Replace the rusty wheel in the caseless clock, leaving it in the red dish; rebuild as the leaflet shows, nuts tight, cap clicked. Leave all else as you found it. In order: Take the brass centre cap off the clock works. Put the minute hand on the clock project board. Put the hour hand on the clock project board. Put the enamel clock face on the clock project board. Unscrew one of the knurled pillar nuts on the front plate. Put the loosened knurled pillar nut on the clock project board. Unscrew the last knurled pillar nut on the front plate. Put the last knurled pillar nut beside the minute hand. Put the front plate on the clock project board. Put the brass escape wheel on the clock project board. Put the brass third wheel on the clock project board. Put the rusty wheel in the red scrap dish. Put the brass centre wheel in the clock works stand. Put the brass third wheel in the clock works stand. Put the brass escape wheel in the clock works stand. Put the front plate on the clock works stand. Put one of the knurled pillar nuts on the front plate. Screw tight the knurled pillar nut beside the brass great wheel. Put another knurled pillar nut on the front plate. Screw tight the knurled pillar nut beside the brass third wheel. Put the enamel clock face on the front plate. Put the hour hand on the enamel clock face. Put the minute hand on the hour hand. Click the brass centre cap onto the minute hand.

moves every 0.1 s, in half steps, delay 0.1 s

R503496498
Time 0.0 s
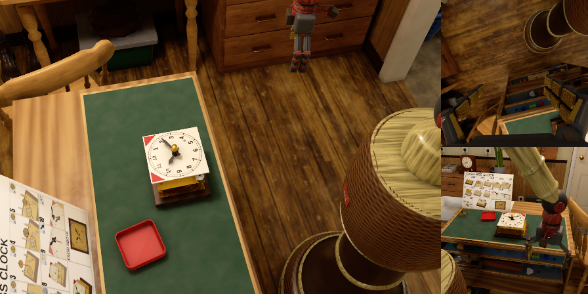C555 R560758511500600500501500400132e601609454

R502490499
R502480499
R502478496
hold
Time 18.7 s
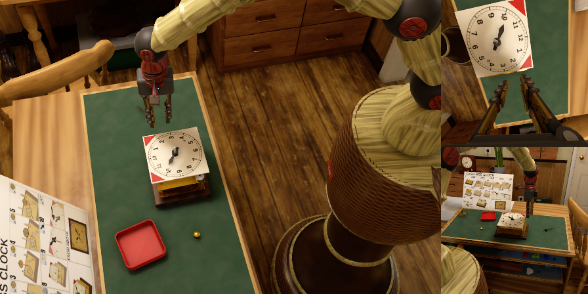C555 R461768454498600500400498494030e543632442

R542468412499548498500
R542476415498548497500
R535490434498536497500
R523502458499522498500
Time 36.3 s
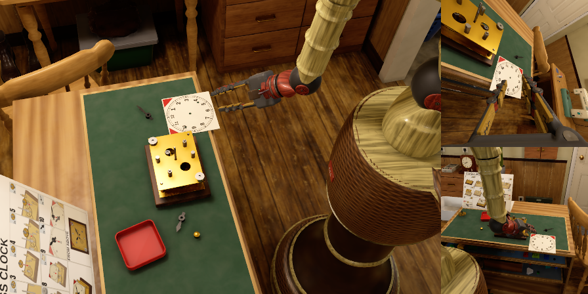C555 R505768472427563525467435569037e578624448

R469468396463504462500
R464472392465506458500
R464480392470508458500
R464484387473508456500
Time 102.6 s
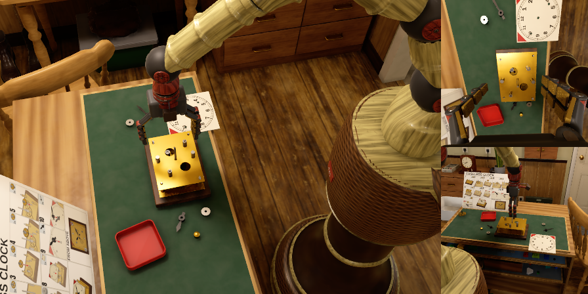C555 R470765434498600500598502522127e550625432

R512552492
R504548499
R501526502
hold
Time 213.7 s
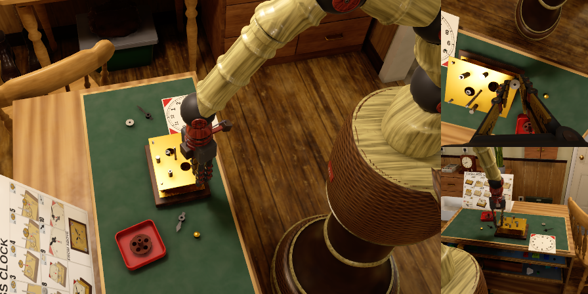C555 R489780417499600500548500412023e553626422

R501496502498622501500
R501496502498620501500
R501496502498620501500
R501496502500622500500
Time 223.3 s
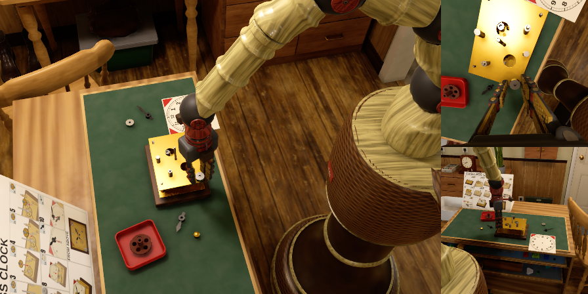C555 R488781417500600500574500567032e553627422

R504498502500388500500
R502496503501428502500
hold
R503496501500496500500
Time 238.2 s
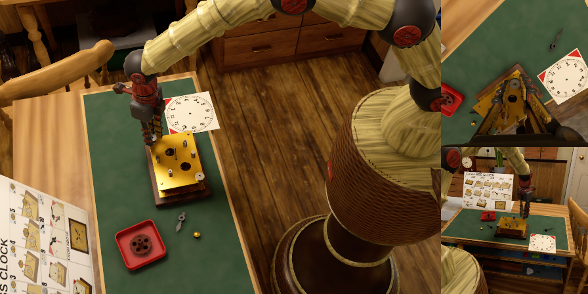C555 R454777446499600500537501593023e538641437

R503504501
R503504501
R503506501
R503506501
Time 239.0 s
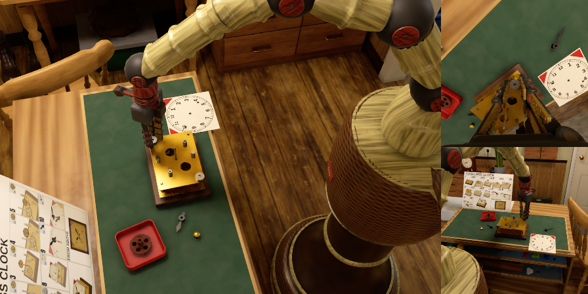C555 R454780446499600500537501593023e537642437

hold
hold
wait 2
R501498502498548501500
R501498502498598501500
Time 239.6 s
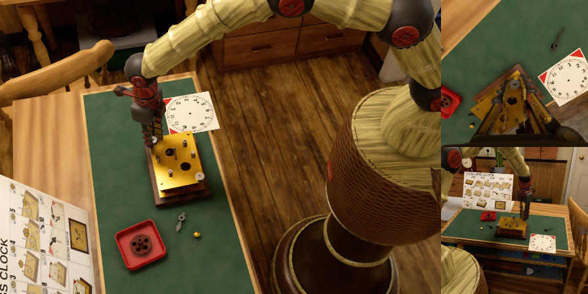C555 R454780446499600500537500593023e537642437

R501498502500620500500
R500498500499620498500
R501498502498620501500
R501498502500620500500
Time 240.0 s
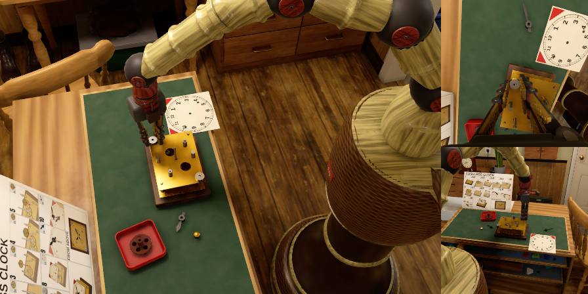C555 R454780446499600500592501540023e537642438

R501498502500622500500
R501498502500622500500
R501498502497622499500
R501498502498620501500
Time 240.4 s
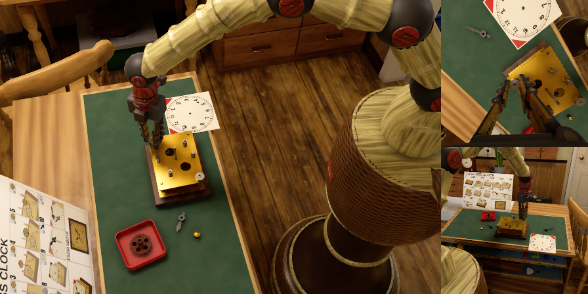C555 R454780446499600500589501453023e537642438

R501498502500620500500
R501498502499620498500
R501498502498622501500
R501498502498622501500
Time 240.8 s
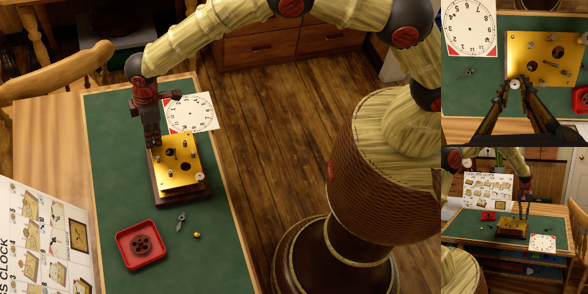C555 R454780447499600500520500402023e536643438

R501498502498622501500
R501498502498620501500
R501498502498620501500
R501498502498622501500
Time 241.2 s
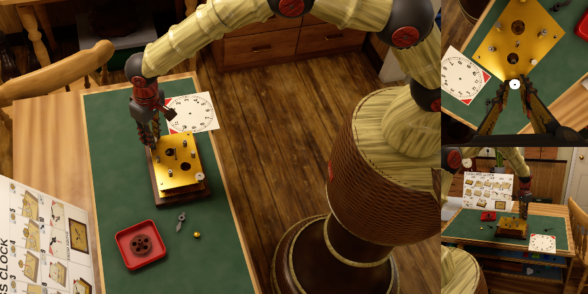C555 R454780447499600500437499423023e537642438

R501498502498622501500
R501498502498620501500
R503498501498620501500
R503498501500622500500
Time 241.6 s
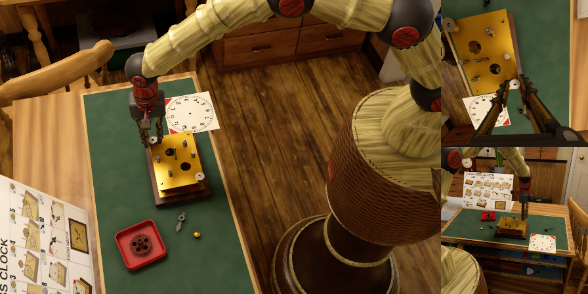C555 R455780446499600500400499500023e537642438

R501498502500622500500
R503500501500622500510
R501500502500620500509
R501500502500604500500
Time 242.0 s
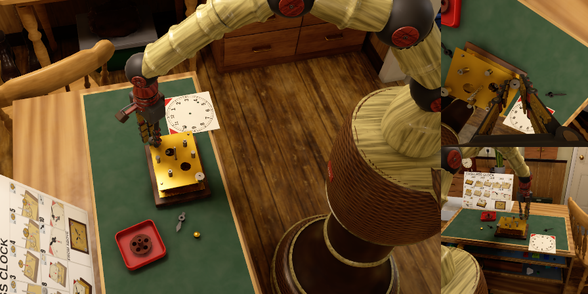C555 R455780446499600500438500578023e537642438

R501498502500522500500
R501496502500434500500
R503494501498388501500
R504496499498378501500
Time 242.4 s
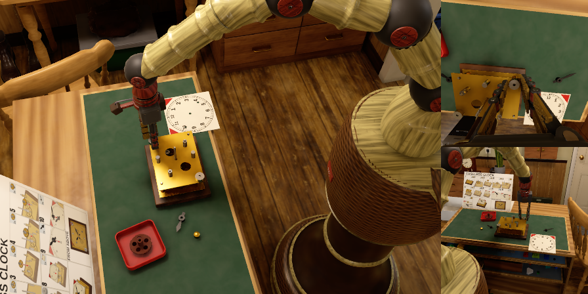C555 R454780447499600500454500589032e536643438

R504496499501378502500
R503496501501378502500
R501496502500378500500
R501496502500380500500
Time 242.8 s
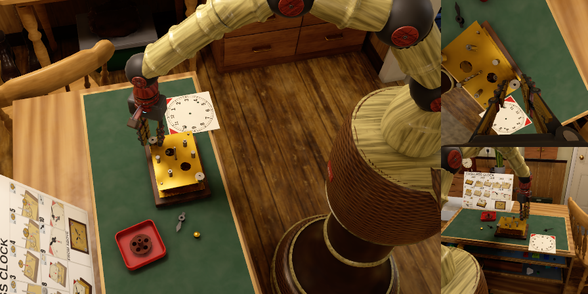C555 R455780446499600500402499520032e537642438

R503496501501380502500
R503496501501378502500
R503496501500378500500
R501496502500380500500
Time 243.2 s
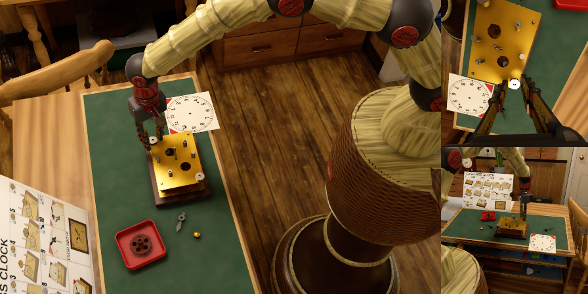C555 R454780447499600500423499436032e537642438

R501496502500380500500
R503496501501378502500
R503496501501378502500
R503496501500378500500
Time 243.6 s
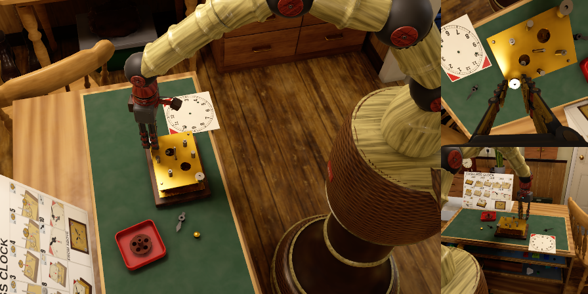C555 R454780447499600499501499400032e537642438

R502496499500380500500
R502498499501380502500
R502498499501378502500
R503496501500378500500
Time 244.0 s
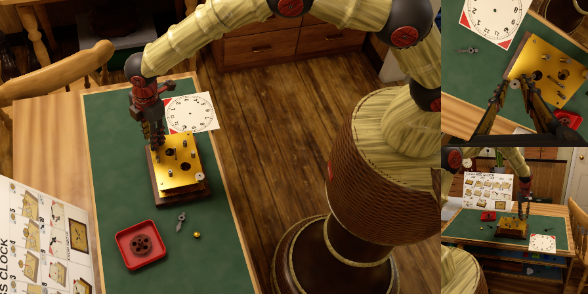C555 R454780446499600499578500438032e537642438

R503496501500378500500
R503496501501380502500
R503496501501380502500
R503496501500378500484
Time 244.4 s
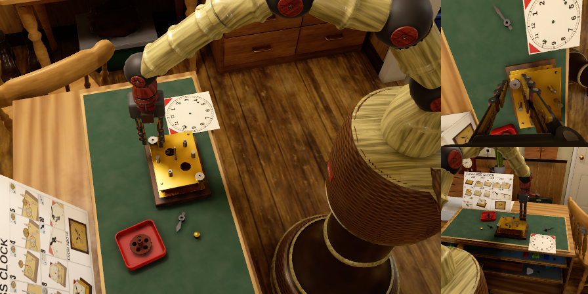C555 R454780446499600500597501522032e537642438

R502496499500378500500
R502496499500396500500
R503496501498478501500
R503496501498568501500
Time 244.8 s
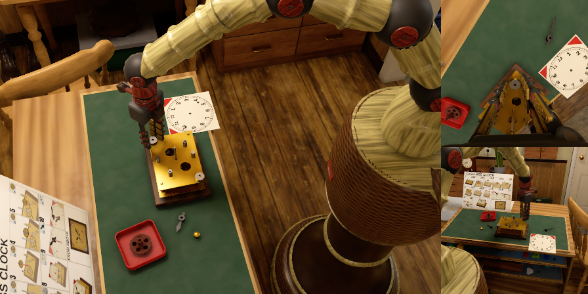C555 R454780446499600500548500588032e536643437

R503496501500612500500
R502496499500620500500
R502496499500622500500
R502496499500622500500
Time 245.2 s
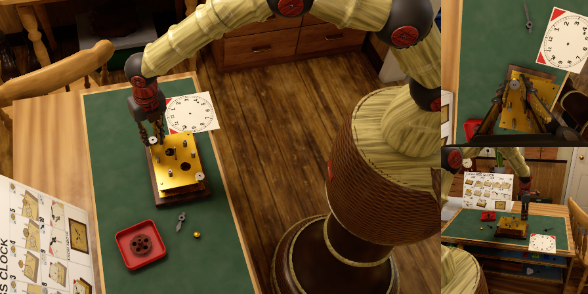C555 R454780447499600500591501541023e537642438

R500496500499622498490
R500496500497622499500
R500496500498622501500
R500496500500620500500
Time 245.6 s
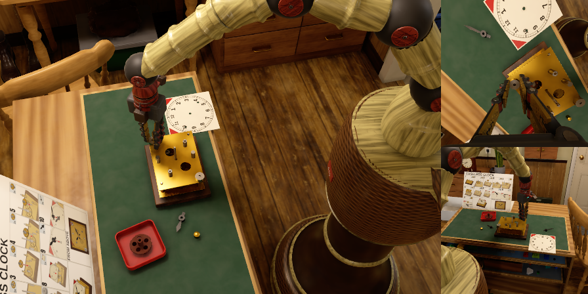C555 R454780447499600499589500455023e536643438

R500496500500620500500
R500496500500622500500
R500496500498622501500
R500496500498622501500
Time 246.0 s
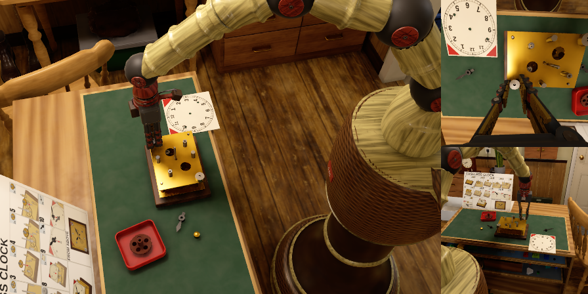C555 R455780447499600500521500402023e536643438

R500496500498622501500
R500496500498622501500
R501496502498622501500
R501496502498620501500
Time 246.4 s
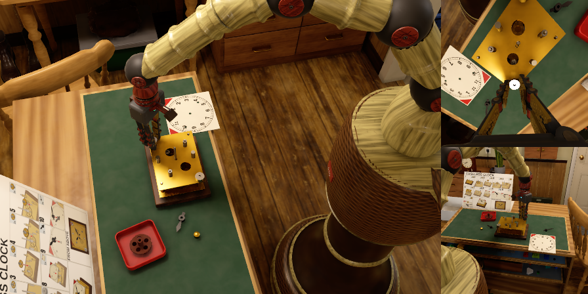C555 R455780446499600500437499423023e536642438

R501496502500620500500
R501496502500622500500
R501496502498622501500
R501496502500622500500
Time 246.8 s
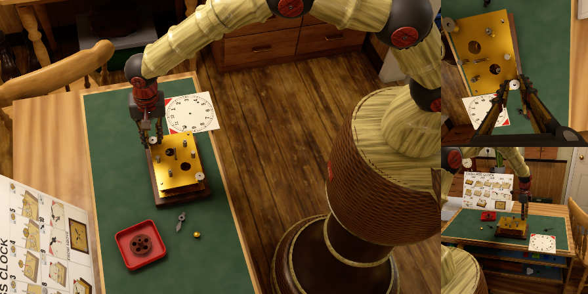C555 R454780446499600500400499500023e536642438

R501496502500622500500
R501496502500620500510
R501496502500620500509
R503496501500614500500
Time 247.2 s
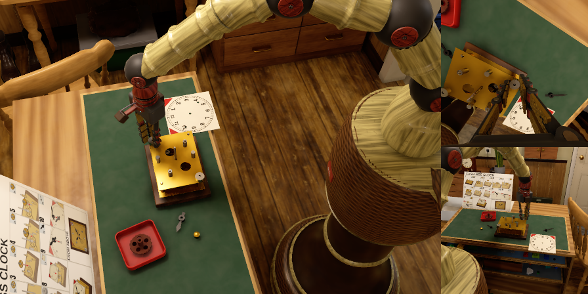C555 R454780446499600500437500578023e536642438

R503496501500572500500
R503498501500528500500
R503498501
hold
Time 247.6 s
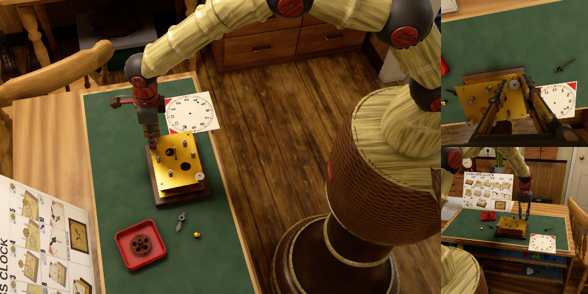C555 R454780446499600500487500599032e536642438

hold
hold
R503496501500450500500
R503496501500400500500
R503496501500380500500
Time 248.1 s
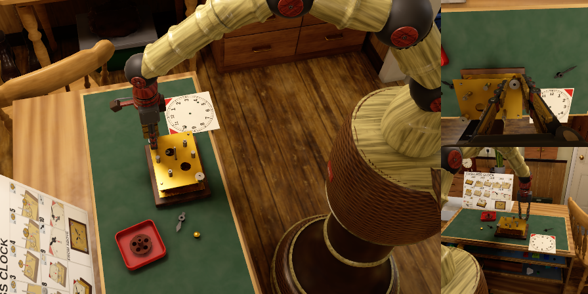C555 R454780446499600500464500593032e536642438

R503498501500378500500
R503498501500378500500
R503496501498380501500
R503496501498380501500
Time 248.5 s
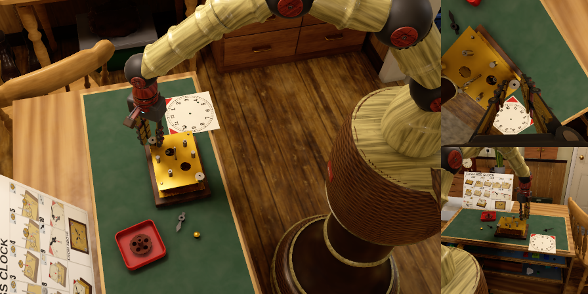C555 R454780446499600500405499530032e536643438

R504496502501378502500
R503496501501378502500
R503496501500378500500
R501496502500380500500
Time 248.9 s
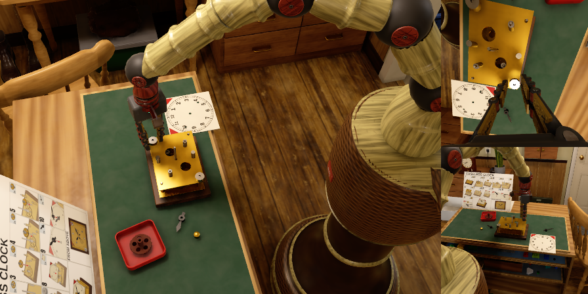C555 R454780446499600499416499445032e537642438

R501498502501380502500
R501496502501378502500
R503496501500378500500
R503496501500380500500
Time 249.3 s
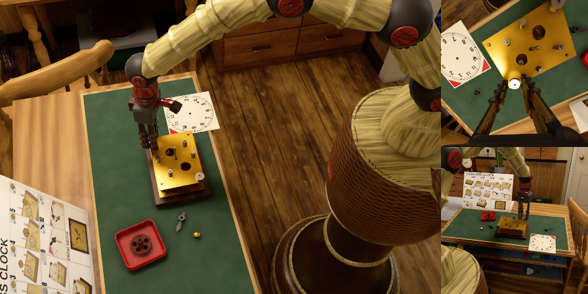C555 R454780447499600499490499400032e537642438

R503498501501380502500
R503496501501378502500
R502496499501378502500
R502496499500378500500
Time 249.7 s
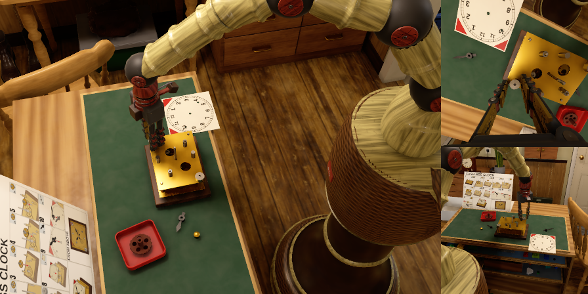C555 R454780447499600499571500430032e537642438

R502498499500378500500
R501496502501380502500
R503496501501380502500
R503496501500378500500
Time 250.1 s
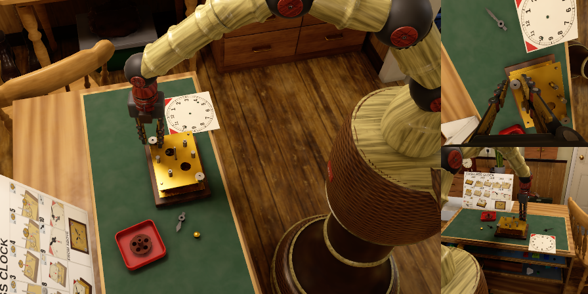C555 R454780447499600500599501511032e536643438

R503496501500378500484
R503496501501380502500
R504496499501396502500
R504498499500478500500
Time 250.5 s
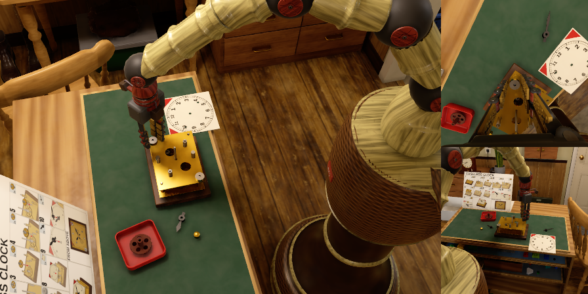C555 R454780446499600500555501584031e536643438

R502498499498566501500
R500498500498612501500
R500498500499622498500
R500498500499624498500
